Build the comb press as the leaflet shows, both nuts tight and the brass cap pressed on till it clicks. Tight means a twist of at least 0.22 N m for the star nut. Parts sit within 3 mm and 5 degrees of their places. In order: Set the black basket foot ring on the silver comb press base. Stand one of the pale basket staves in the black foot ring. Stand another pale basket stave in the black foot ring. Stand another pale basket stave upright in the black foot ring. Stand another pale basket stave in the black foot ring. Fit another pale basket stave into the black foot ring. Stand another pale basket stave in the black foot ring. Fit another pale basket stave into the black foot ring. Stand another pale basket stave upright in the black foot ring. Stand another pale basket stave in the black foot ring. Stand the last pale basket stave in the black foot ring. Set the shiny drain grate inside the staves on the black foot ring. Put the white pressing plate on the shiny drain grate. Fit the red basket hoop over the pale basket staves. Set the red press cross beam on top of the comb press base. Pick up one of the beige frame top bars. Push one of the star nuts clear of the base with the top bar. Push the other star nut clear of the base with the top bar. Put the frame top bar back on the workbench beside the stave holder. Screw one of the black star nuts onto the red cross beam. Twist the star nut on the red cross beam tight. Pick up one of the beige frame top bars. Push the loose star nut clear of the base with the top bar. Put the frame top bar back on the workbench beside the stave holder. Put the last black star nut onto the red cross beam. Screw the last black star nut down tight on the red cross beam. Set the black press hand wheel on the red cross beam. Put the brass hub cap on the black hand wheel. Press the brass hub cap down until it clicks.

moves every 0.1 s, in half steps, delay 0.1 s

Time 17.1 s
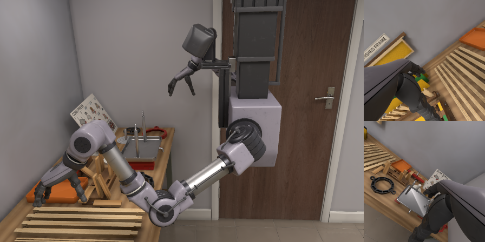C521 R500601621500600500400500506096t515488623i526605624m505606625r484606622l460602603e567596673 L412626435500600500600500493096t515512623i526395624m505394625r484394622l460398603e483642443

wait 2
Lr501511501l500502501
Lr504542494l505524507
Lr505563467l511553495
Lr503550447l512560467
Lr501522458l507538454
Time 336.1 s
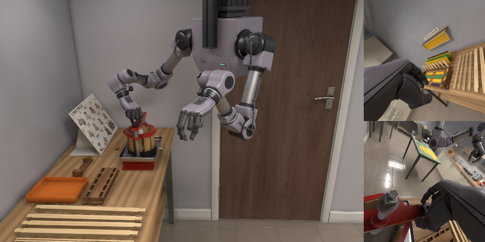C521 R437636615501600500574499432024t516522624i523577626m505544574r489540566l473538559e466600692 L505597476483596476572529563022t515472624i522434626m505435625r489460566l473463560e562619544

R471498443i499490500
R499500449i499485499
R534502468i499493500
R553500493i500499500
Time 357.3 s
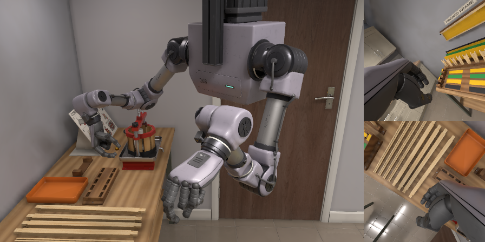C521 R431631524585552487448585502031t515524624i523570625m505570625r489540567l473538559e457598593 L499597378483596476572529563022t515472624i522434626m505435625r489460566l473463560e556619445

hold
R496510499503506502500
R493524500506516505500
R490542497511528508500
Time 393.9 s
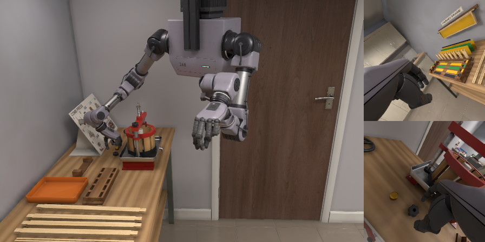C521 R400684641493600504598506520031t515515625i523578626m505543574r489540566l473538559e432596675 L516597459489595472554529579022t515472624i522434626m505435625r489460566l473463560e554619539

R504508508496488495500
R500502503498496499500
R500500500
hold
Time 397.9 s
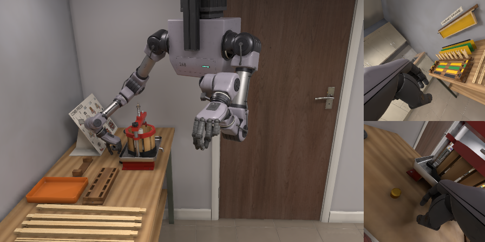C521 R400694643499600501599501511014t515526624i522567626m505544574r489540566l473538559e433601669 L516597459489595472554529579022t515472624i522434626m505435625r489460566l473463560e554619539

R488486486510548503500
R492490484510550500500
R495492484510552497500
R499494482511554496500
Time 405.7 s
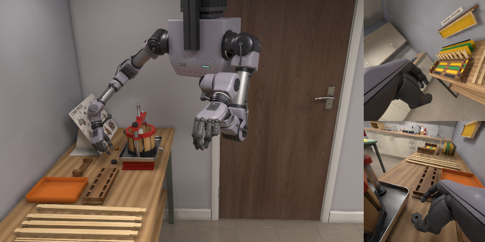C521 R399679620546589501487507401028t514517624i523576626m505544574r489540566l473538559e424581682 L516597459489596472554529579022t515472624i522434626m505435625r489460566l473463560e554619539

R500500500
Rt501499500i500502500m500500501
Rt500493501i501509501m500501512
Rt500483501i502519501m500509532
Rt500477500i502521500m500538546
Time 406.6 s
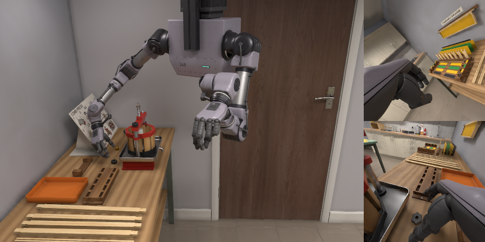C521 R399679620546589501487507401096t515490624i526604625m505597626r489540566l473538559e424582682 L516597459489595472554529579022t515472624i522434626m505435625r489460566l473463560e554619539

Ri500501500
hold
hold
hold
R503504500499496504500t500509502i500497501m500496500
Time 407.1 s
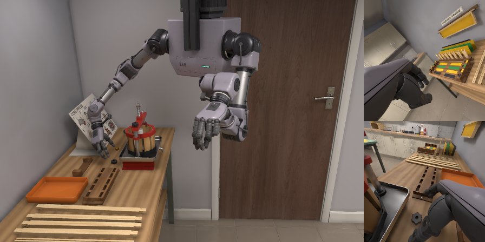C521 R399679620546589501487507401096t515488623i526604625m505606625r489540566l473538559e424582682 L516597459489595472554529579022t515472624i522434626m505435625r489460566l473463560e554619539

R504508501499490512500t500512502i499494501m500493501
R510512500496482522500t500514501i499491500m500490500
R513516500494476531500t500512500i499491499m500489500
R516518499492472534500t500510500m500489500
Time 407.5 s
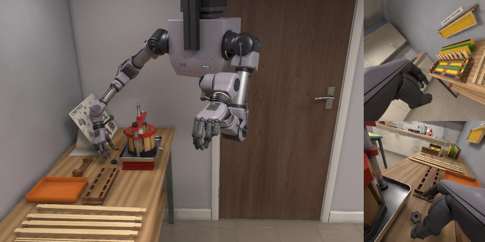C521 R400681620539592502494505400084t515499625i525597627m505599626r489540566l473538559e425582683 L516597459489595472554529579022t515472624i522434626m505435625r489460566l473463560e554619539

R516520499492470534500i500495499m500489500
R516518499492472534500t500507500i499493500m500489500
R514516498492474534500m500495500
R510510500494480528500i499494500m500495500
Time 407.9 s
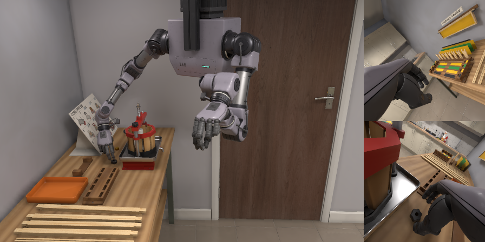C521 R402685620511599502516500401059t515511625i524587625m505583625r489540566l473538559e430583686 L516597459489595472554529579022t515472624i522434626m505435625r489460566l473463560e554619539

R507506500497488518500i499495500
R504502501498494509500t500502500i500498500
R503502500t500508499i500496500m500496499r500500498l500500499
Rt499500500i500499500m500499500r500500501l500500501
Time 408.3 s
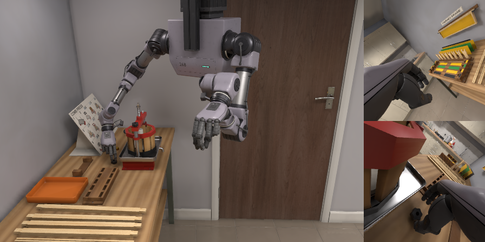C521 R403687620499600500524501403052t515514624i524582625m505580625r489540566l473538559e433583688 L516597459489596472554529579022t515472624i522434626m505435625r489460566l473463560e554619539

Rt500498500i500499500m500501500r500500501l500500501
Rt500500501i500498500m500499500
R497508500t500504500i500495500m500495500
R497516500t500505500m500495500
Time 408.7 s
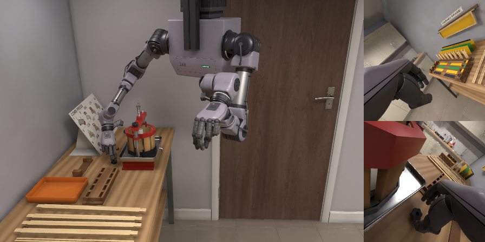C521 R403687620499600500524501403049t515515625i523579625m505579625r489540566l473538560e433583688 L516597459489595472554529579022t515472624i522434626m505435625r489460566l473463560e554619539

R500526500t500504500i500495500m500496500
R502532501500502500500t500506499i500498500r500500499l500500499
R500528500t500501500r500500499
R500520500t500502500i500499500m500499500
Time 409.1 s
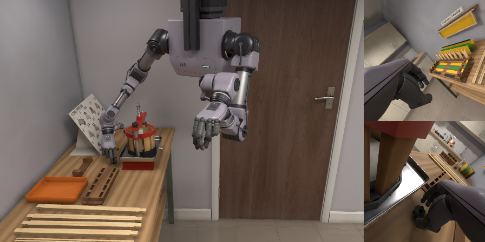C521 R403692620500600500523500403037t515522624i523574625m505574625r489540566l473538559e436589686 L516597459489595472554529579022t515472624i522434626m505435625r489460566l473463560e554619539

R498510499t500498500r500500501
Rt500499500r500500501l500500501
R500500500
hold
Rt500501500i500499500m500499500
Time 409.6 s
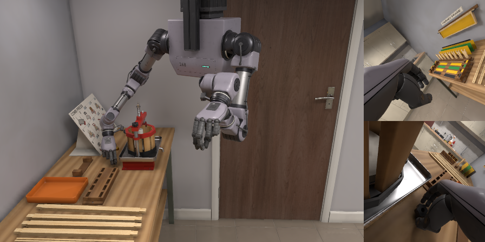C521 R403694620499600500523500403037t515521624i523573625m505573625r489540566l473538560e438592684 L516597459489595472554529579022t515472624i522434626m505435625r489460566l473463560e554619539

Rt500505500i500496500m500496500
Ri500496500m500496500
Rt500504500i500495500m500496500
Rt500499500i500501500m500496500
Ri500501500m500495500
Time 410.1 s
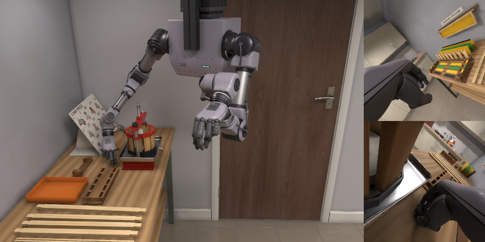C521 R403694620499600500523500403031t515524624i523570625m505569625r489540566l473538560e438592684 L516597459489595472554529579022t515472624i522434626m505435625r489460566l473463560e554619539

Rt500502500i500499500m500501500
Rt501508499i500496500m500500499r500500499l500500499
Rt501512498i499494499m500498499r500500497l500500497
Rm500495499
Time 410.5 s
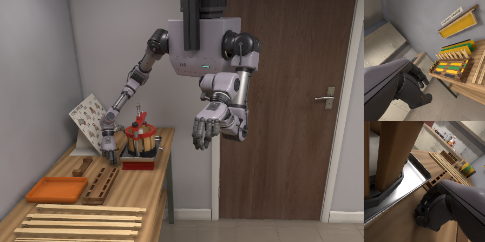C521 R403694620499600500523500403030t515524624i523570626m505568625r489540566l473538560e438592684 L516597459489595472554529579022t515472624i522434626m505435625r489460566l473463560e554619539

Ri499493499m500494499r500500497l500500497
Rt501510498r500500497l500500498
Rr500500497l500500498
Rr500500497l500500498
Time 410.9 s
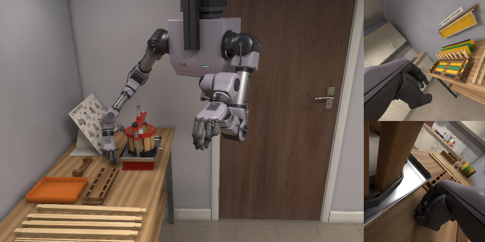C521 R403694620499600500523500403028t515525624i522569626m505567625r489540562l473538556e438592684 L516597459489595472554529579022t515472624i522434626m505435625r489460566l473463560e554619539

hold
Rr500501497l500501498
R499490502
R498478499
R494462488501502498500r500501498l500501498
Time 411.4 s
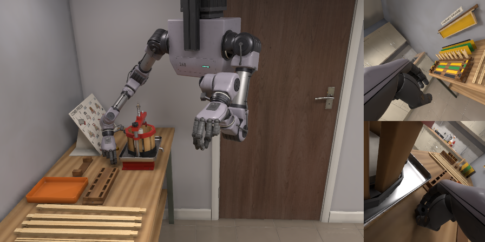C521 R403694620499600500523500403028t515525624i522569626m505567625r488541558l473538553e438591685 L516597459489595472554529579022t515472624i522434626m505435625r489460566l473463560e554619539

R489446474502504497500
R481436456504508495500
R475432441504512495500
R471430428505516496500
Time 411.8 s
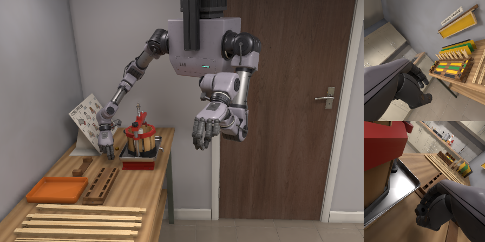C521 R401685617501600502521502402028t515525624i522568626m505567625r488542556l472539551e432584687 L516597459489595472554529579022t515472624i522434626m505435625r489460566l473463560e554619539

R471426426507518498500
R473428427507518498500
R473426430507520498500
R473424432506522499500
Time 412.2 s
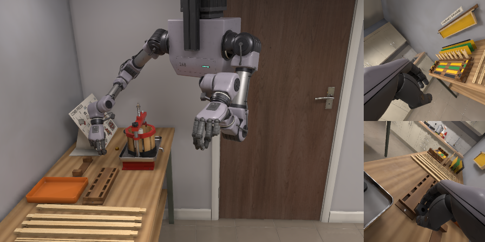C521 R395668600504600506508506401028t515525624i522568626m505567625r488542556l472539551e426582683 L516597459489595472554529579022t515472624i522434626m505435625r489460566l473463560e554619539

R475424434504522501500
R475420434503524502500
R477420435502526504500
R477416438499526504500
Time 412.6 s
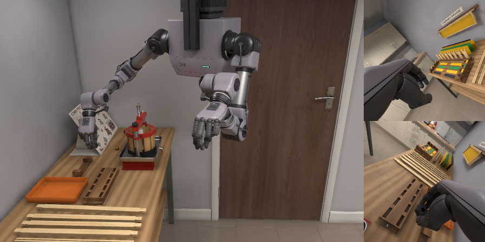C521 R389652586505599509492510401028t515525624i522568626m505567625r488542556l472539551e422584677 L516597459489595472554529579022t515472624i522434626m505435625r489460566l473463560e554619539

R480416440498528506500
R481416446497528508500
R482412444494530508500
R481414448494530505500
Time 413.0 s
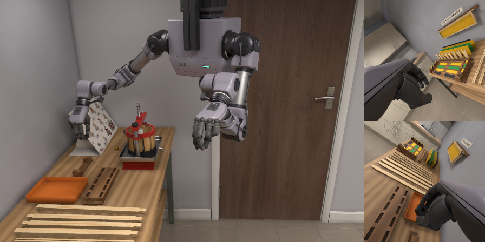C521 R384634573503600507472508404028t515525624i522568626m505567625r488542556l472539551e420590669 L516597459489595472554529579022t515472624i522434626m505435625r489460566l473463560e554619539

R483416452492528504500
R488436466494522505500
R493458480495514504500
R497480490
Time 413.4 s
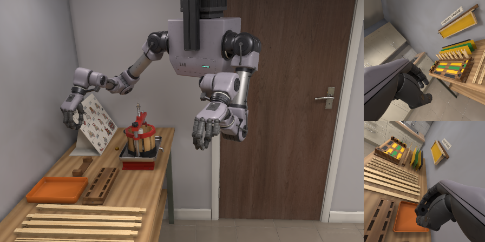C521 R381618564501600502455502411028t515525624i522568626m505567625r488542556l472539551e419597656 L516597459489595472554529579022t515472624i522434626m505435625r489460566l473463560e554619539

R497492498500502500500
Rt500510498r500501500l500501499
hold
R500502500
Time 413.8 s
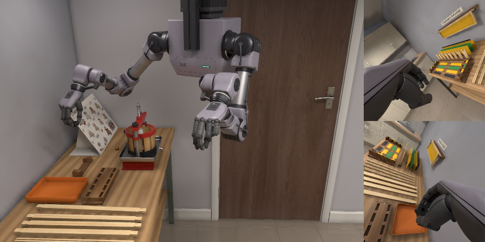C521 R380614562500600501451501413028t515525624i522568626m505567625r488542556l472540551e419598653 L516597459489595472554529579022t515472624i522434626m505435625r489460566l473463560e554619539

hold
B498501497
B490505487
B478510473
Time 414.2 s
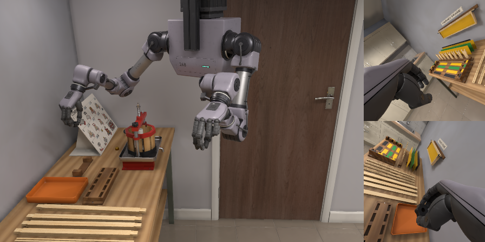C521 R380614563500600501450501413028t514525624i522568626m505567625r488543556l472540550e420599653 L516597459489595472554529579022t515472624i522434626m505435625r489460566l473463560e554619539

B465516459
B456520448
B449525439
B444528432
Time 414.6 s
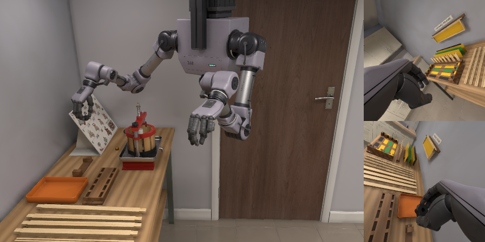C521 R388614586500600501441501419028t514525624i522568626m505567625r488543556l472540550e438598672 L512597468486596474562529573022t515472624i522434626m505435625r489460566l473463560e559619544

B442529428
B442529428
B443528430
B447526436
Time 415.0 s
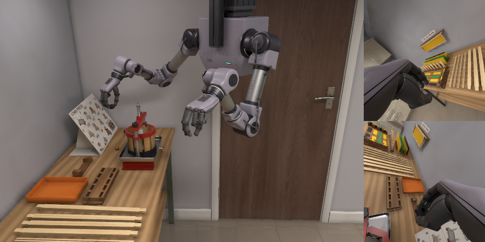C521 R408614623500600501428501431028t514525624i522568626m505567625r488543556l472540550e478598702 L509597485482596477574529560022t515472624i522434626m505435625r489460566l473463560e569619551

B454522444
B462518453
B473513467
B484508480
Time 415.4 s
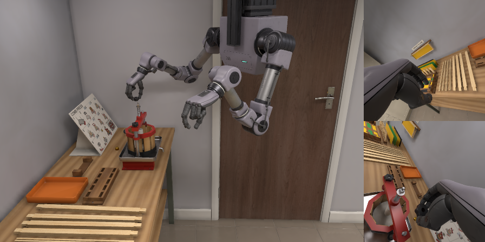C521 R437615658500600501416501446028t514525624i522568626m505567625r488543556l472540550e514598719 L509597503478596481585529545022t515472624i522434626m505435625r489460566l473463560e580619556

hold
hold
hold
hold
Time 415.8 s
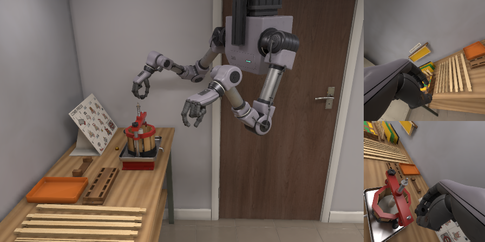C521 R443614663500600501414500449028t514525624i522568626m505567625r488543556l472540550e522599722 L509597505477595481586529541022t515472624i522434626m505435625r489460566l473463560e582619556

hold
hold
R498518499t502510498i500495498m500495498
R498538499
R498560499
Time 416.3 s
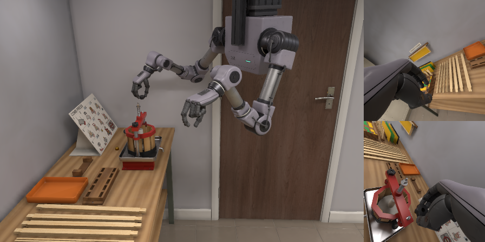C521 R442615663500600501414501449028t514525625i522568626m505567625r488543556l472540550e522600721 L509597505477595481586529542022t515472624i522434626m505435625r489460566l473463560e582619556

R497570500
R500558500
R501536498
R500516500
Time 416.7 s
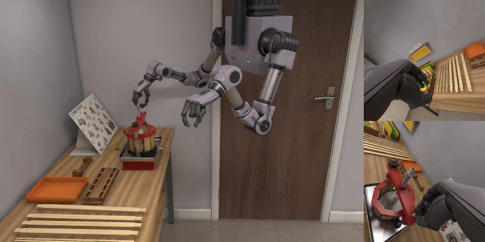C521 R442627662501600501414501449028t515525625i522568625m505567625r488543556l472540550e528606715 L509597505477595481586529542022t515472624i522434626m505435625r489460566l473463560e582619556

R500506500
hold
hold
hold
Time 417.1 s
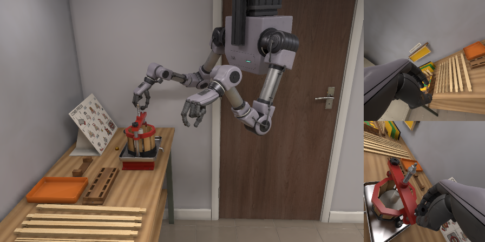C521 R442631662500600501414501449028t515525625i522568625m505567625r488543556l472540550e529607714 L509597505477595481586529542022t515472624i522434626m505435625r489460566l473463560e582619556

hold
R498498499
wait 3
R499500502
R498500503
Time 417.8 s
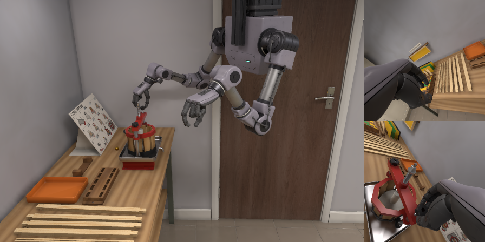C521 R442630662500600501414501449028t515525625i522568625m505567625r488543556l472540550e529607714 L509597505477595481586529542022t515472624i522434626m505435625r489460566l473463560e582619556

R498502503
R499506502
R500510500
R500512500
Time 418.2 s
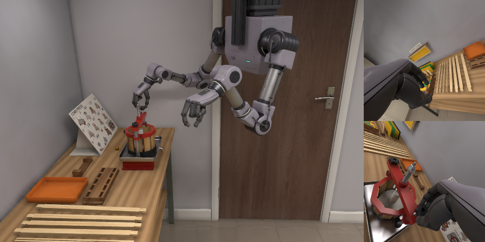C521 R442631663500600501414501449028t515525625i522568625m505567625r488543556l472540550e529607714 L509597505477595481586529542022t515472624i522434626m505435625r489460566l473463560e582619556

R500512500
R500512500
R500514500t500510497
R500512500
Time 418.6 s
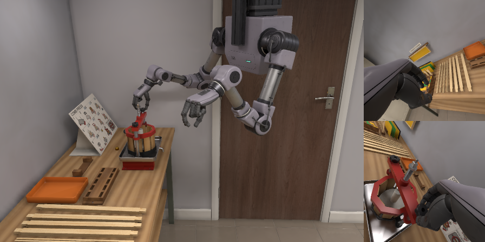C521 R442634663500600501414501449028t515525625i522568625m505567625r488543556l472540550e530608713 L509597505477595481586529542022t515472624i522434626m505435625r489460566l473463560e582619556

R500500500
R499498502
hold
hold
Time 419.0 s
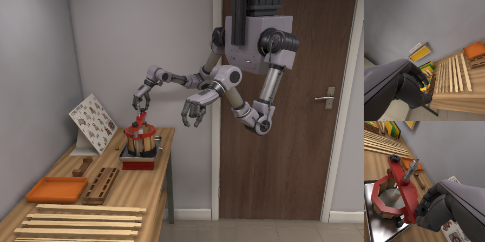C521 R442634663500600501414501449028t515524624i522568625m505566625r488543556l472540550e531608713 L509597505477595481586529542022t515472624i522434626m505435625r489460566l473463560e582619556

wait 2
Ri500496500m500497499
Rt500505500i500498500m500498500
Rt500499500i500500499m500499500
Ri500501500m500501500
Ri500501500
Rt500500499i500501500m500502500
Rt500499500i500502500m500502500
Rt500496500i500505500m500504500
Rt500496500i500503500
